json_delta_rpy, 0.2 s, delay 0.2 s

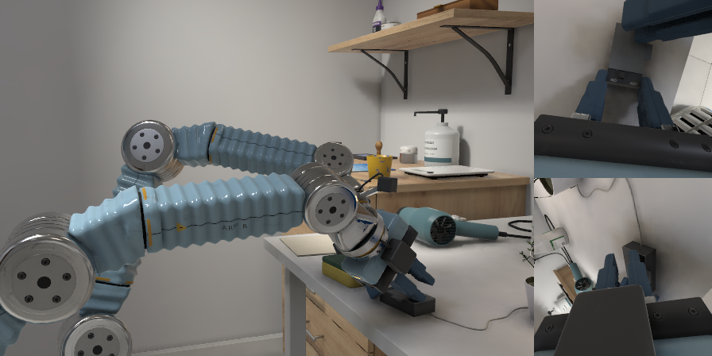R 570 337 42, 39 66 -64, -32 -55 -77, 17. L 514 380 20, 55 -34 -76, -53 -85 0, 40. Camera 730 -401 290, -48 87 -13, 88 48 -1

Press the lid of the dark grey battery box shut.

{"right": {"position": {"x": -2.7, "y": -7.3, "z": 17.6}}, "left": {"position": {"x": 0.5, "y": -0.2, "z": -0.3}, "rotation": {"roll": 0.1, "pitch": 0.1, "yaw": 0.2}, "grip": 0.63}}
